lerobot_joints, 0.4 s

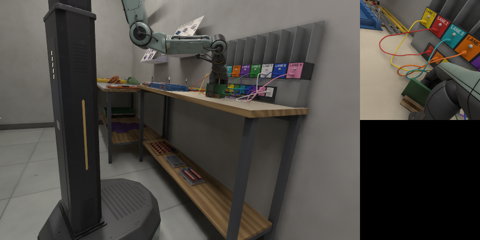R joints 48 10 83 36 -81 -60, 493 -265 872, -2 12 -99, 98 22 0, 46, tips 19 24 148, 27 89 150, 5 89 150, -16 89 145. Torso joints 792. Base. Camera -312 -827 934, 69 69 -23, 72 -69 7
{"j1.pos": 48.1, "j2.pos": 10.4, "j3.pos": 83.3, "j4.pos": 35.5, "j5.pos": -80.8, "j6.pos": -60.2, "grip.pos": 40, "thumb_x.pos": 19.4, "thumb_y.pos": 23.7, "thumb_z.pos": 148.5, "index_x.pos": 27.3, "index_y.pos": 88.7, "index_z.pos": 150.0, "middle_x.pos": 5.0, "middle_y.pos": 88.6, "middle_z.pos": 149.6, "ring_x.pos": -15.9, "ring_y.pos": 88.9, "ring_z.pos": 145.3, "t1.pos": 791.6, "forward.pos": 0.0, "left.pos": 0.0, "turn_left.pos": 0.0}

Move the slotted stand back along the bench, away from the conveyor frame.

{"j1.pos": 48.1, "j2.pos": 10.6, "j3.pos": 91.6, "j4.pos": 35.0, "j5.pos": -87.7, "j6.pos": -55.3, "grip.pos": 40, "thumb_x.pos": 19.5, "thumb_y.pos": 23.4, "thumb_z.pos": 148.5, "index_x.pos": 27.3, "index_y.pos": 88.5, "index_z.pos": 150.0, "middle_x.pos": 5.0, "middle_y.pos": 89.4, "middle_z.pos": 150.4, "ring_x.pos": -15.9, "ring_y.pos": 88.1, "ring_z.pos": 145.3, "t1.pos": 791.7, "forward.pos": 0.0, "left.pos": 0.0, "turn_left.pos": 0.0}
